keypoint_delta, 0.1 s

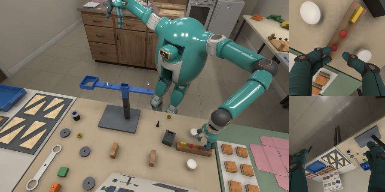R -180 351 962, -19 96 -19, 70 0 -71, 126, tips 0 -75 146, 12 74 147, -12 74 147. L 334 713 340, 1 100 1, -31 0 95, 23, tips 0 21 146, 12 -19 147, -12 -19 146. Base. Camera 805, 3 73 68, 100 -4 0

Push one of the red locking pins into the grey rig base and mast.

R500500500 L500508501498501504501500495t500500500i500499500m500500500
